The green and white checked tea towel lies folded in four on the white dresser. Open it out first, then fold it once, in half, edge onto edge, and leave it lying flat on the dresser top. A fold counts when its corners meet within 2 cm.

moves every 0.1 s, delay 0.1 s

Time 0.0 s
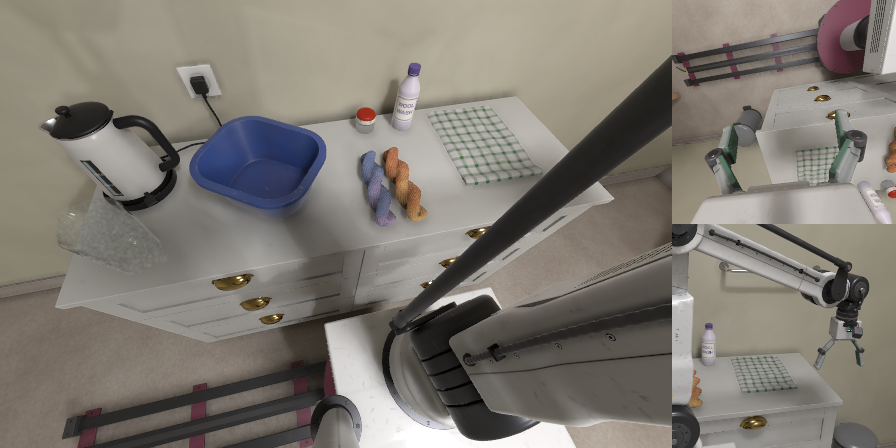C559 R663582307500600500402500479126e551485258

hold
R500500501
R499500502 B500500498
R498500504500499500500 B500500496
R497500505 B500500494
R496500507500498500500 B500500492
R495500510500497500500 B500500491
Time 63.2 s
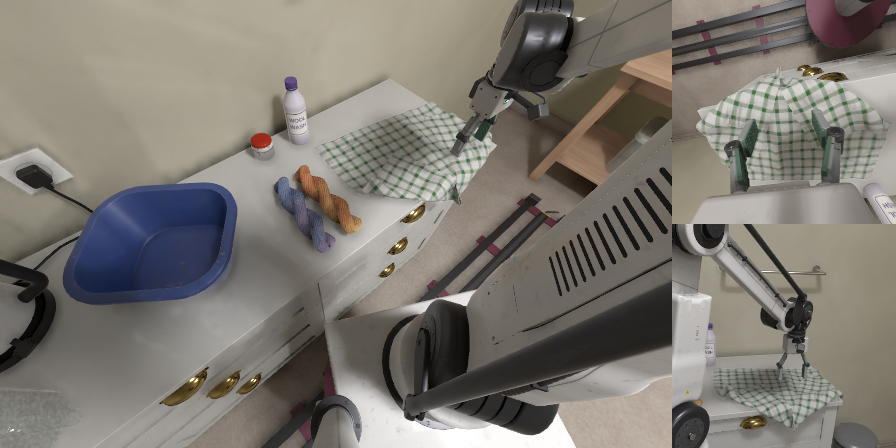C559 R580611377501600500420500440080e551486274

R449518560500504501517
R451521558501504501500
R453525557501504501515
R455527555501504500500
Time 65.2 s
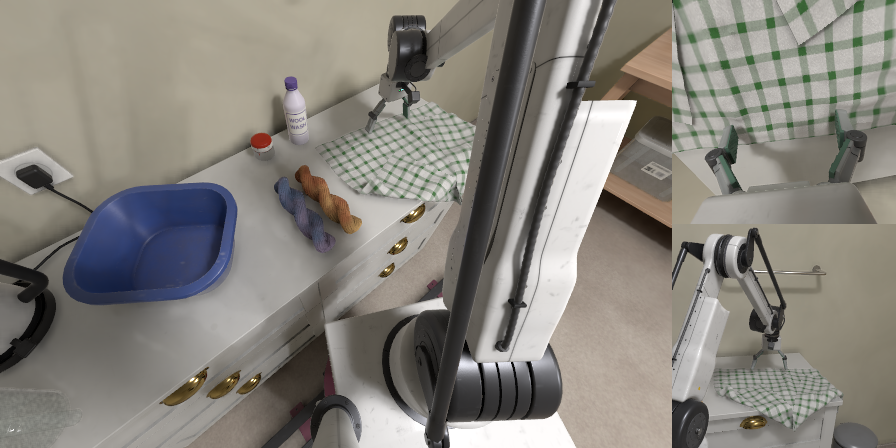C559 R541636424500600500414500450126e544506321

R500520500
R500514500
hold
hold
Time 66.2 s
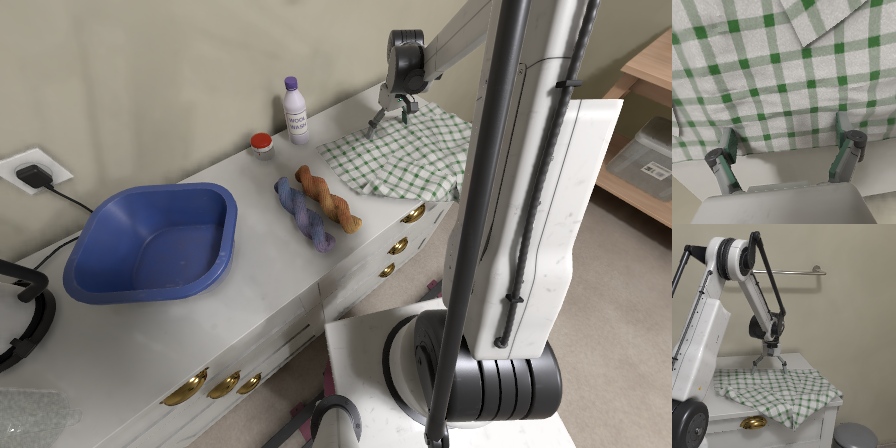C559 R542641422500600500414500450126e544507323

R530502453
R532502450500497500500
R532502449
R532502448499497500500
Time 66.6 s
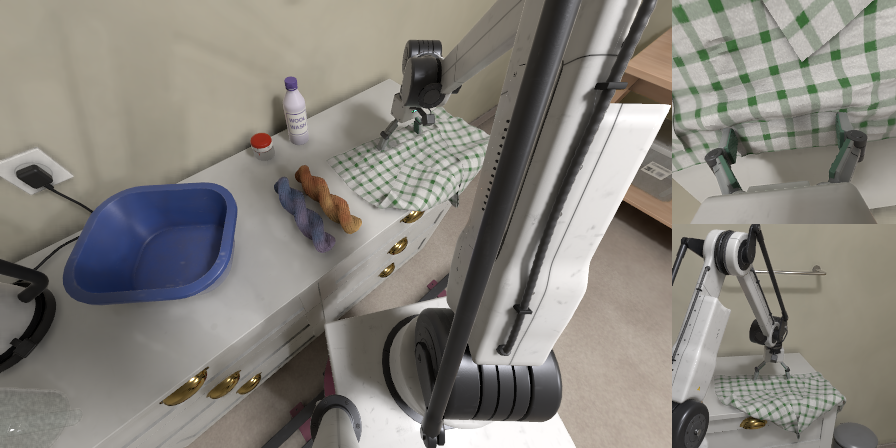C559 R551641409500600501415500448126e547502315

R532502448
R533502448499497499500
R532502449
R531502450499497500500
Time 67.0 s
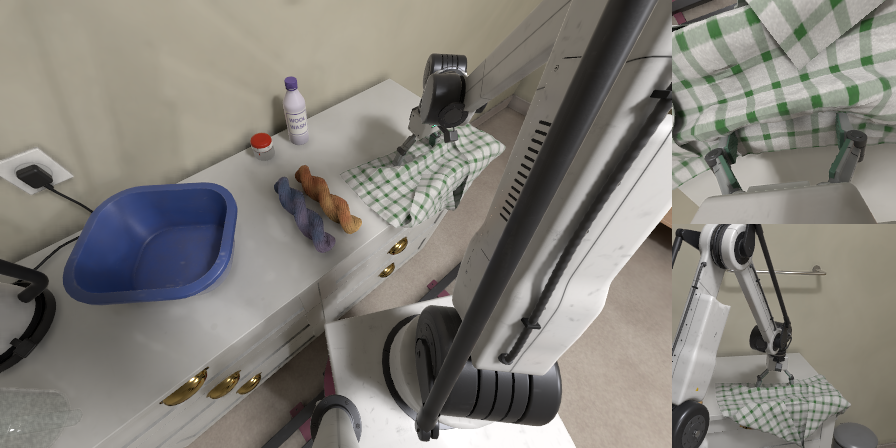C559 R561641393500600501416500445126e551497306

R527502457
R521502465
R514502478
hold
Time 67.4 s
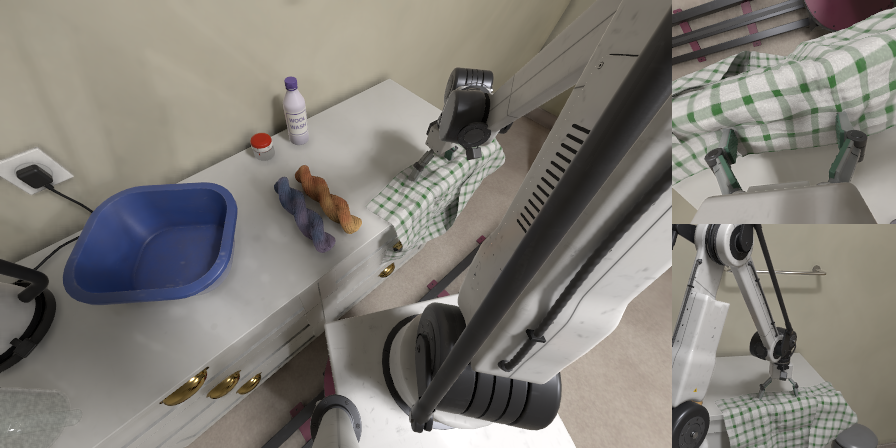C559 R569641380500600501418500443126e554494298

hold
hold
hold
hold
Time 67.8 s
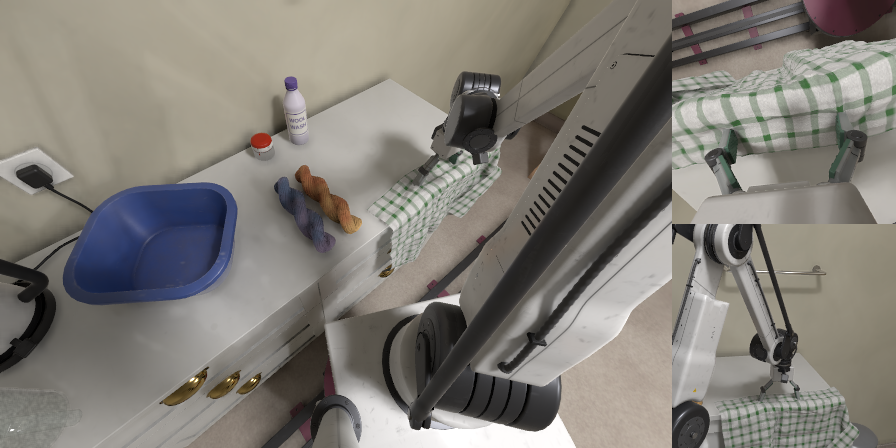C559 R571641377500600500418500443126e554493297

R500502499500499500500
hold
hold
R495502509
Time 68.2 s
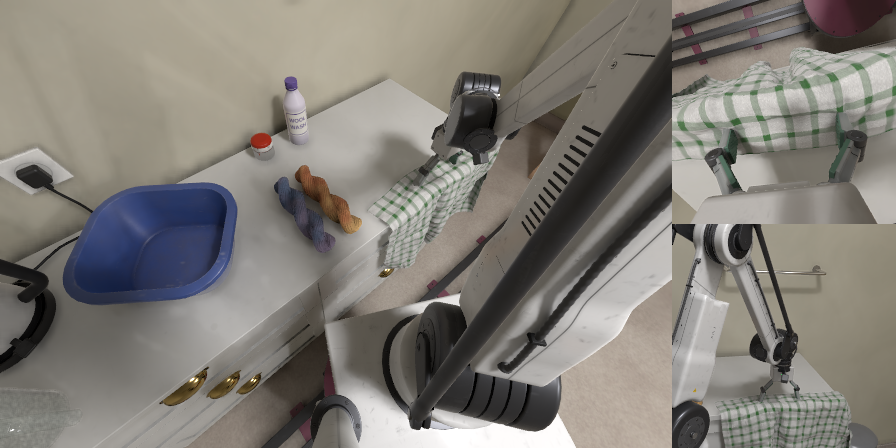C559 R571641377500600500418500443126e554493297

R489502519
R482502533
R477502542500499500500
R473502548
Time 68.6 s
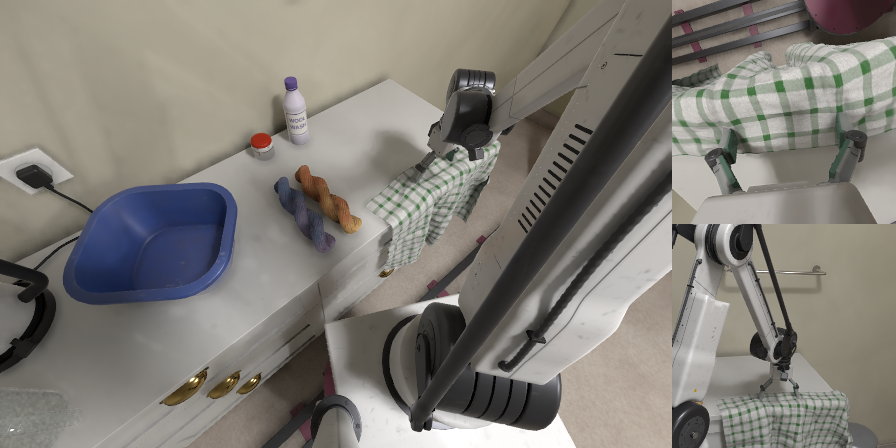C559 R569641381500600500418500442126e554494299

R471502552
R471502553500499500500
R471502553
R470502553500498500500
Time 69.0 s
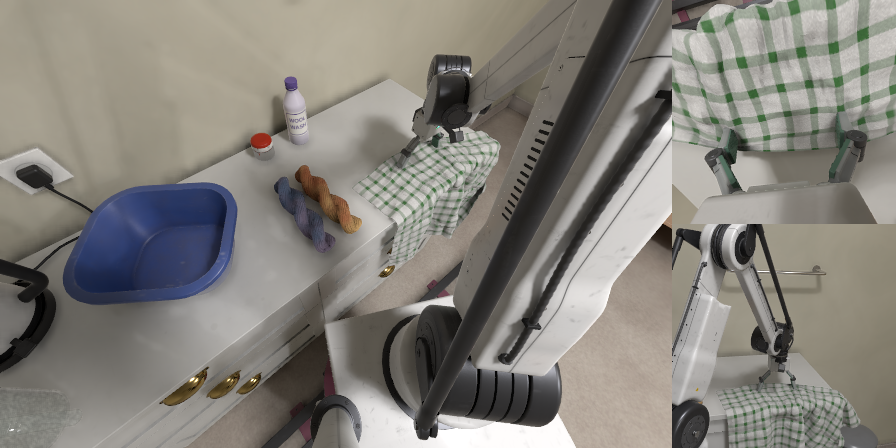C559 R561641396500600500419500442126e551498308

R470502553
R470502553
R471502553501499501500
R471502553501499501500
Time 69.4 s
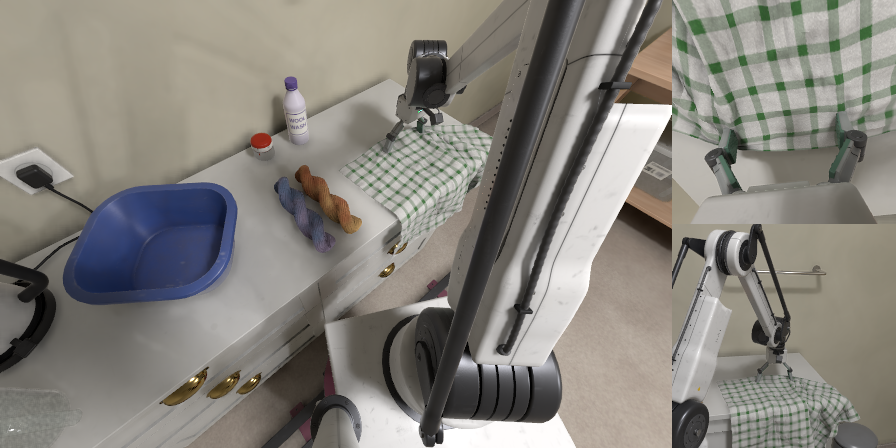C559 R552641412501600499419500441126e548504317

R471502553501498501500
R470502553
R470502553
R469502552
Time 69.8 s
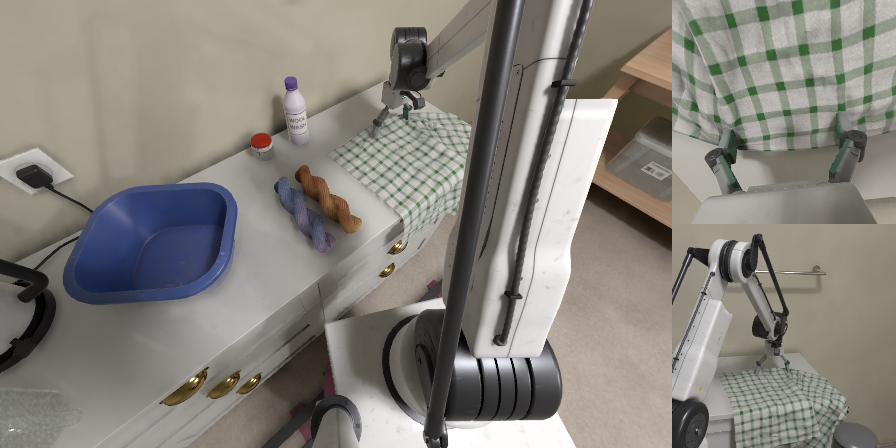C559 R543641428500600500420500440126e544510327

R467502552500499500500
R466502550500498500500
R466502548
R471502540
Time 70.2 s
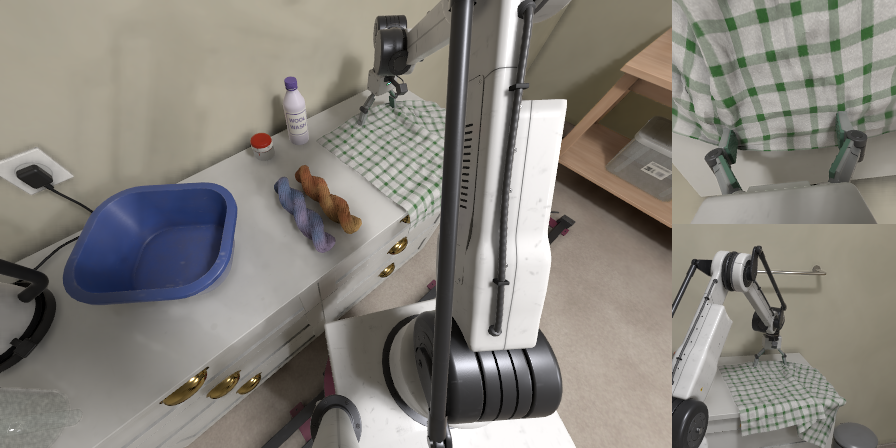C559 R534641444501600499421500439126e540519336

R476502532501499501500
R484502520
hold
R496502505
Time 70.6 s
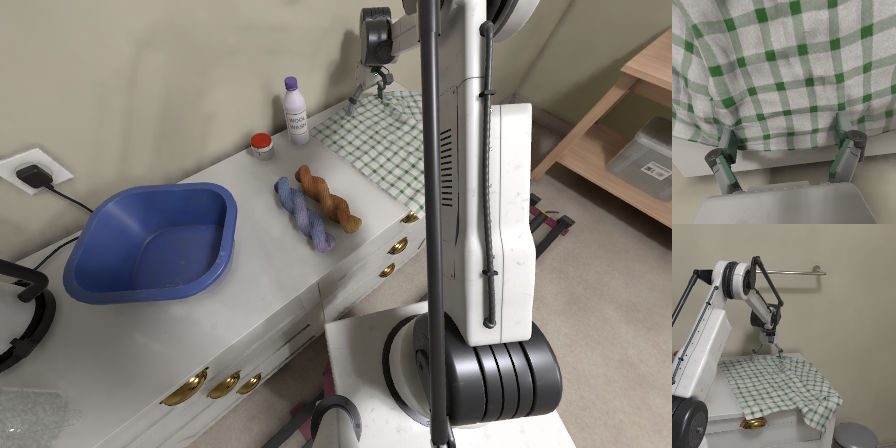C559 R526641455500600500422500438126e537526342

hold
hold
hold
hold
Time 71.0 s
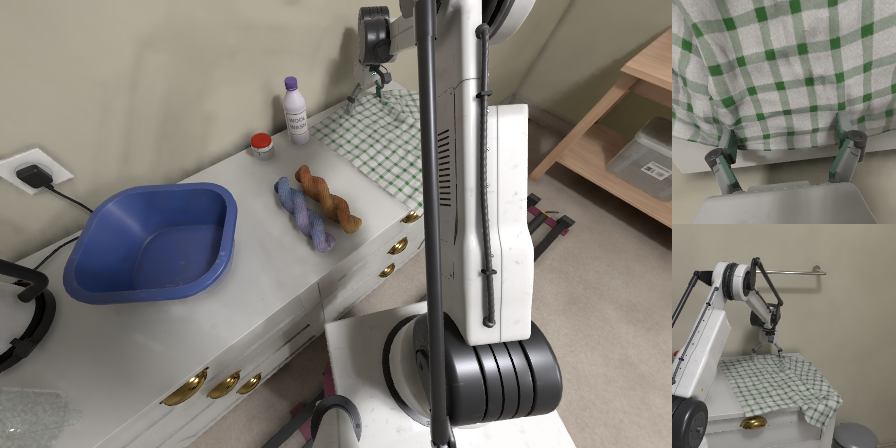C559 R525641456500600500422500438126e536527343

hold
hold
hold
hold
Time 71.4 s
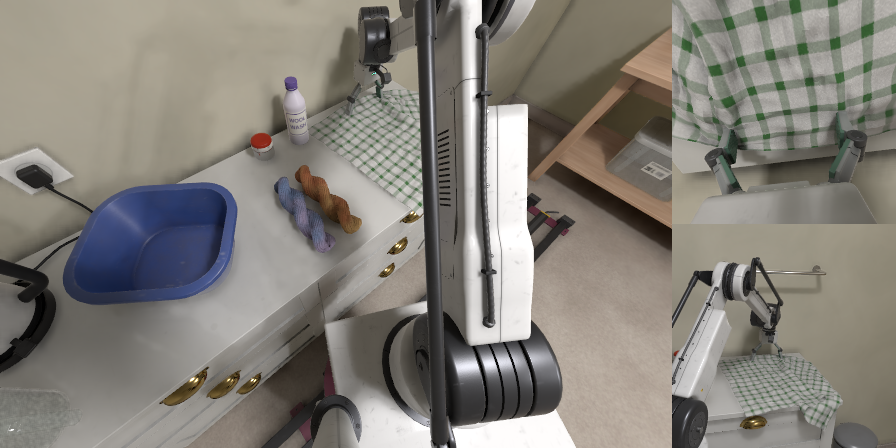C559 R525641456500600500422500438126e537527343

hold
hold
hold
hold
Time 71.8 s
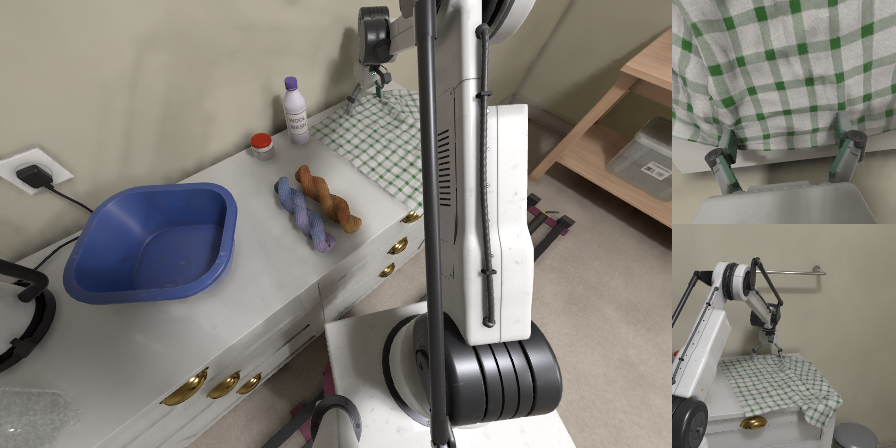C559 R525641456500600500422500438126e537527343

hold
hold
hold
hold
